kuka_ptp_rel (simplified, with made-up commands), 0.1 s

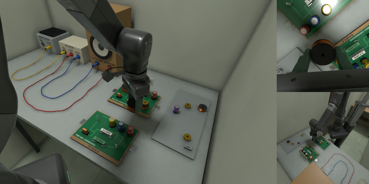R joints -32 35 104 0 41 35, 440 159 912, 1 0 -100, 5 100 0, 51. Torso joints 477. Base. Camera 243 -175 1310, 40 64 -66, 87 -50 5

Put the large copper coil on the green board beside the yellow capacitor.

PTP_REL {A1 -3.64, A2 -1.02, A3 2.35, A4 0.09, A5 -1.23, A6 0.54}
GRIP(41.5)
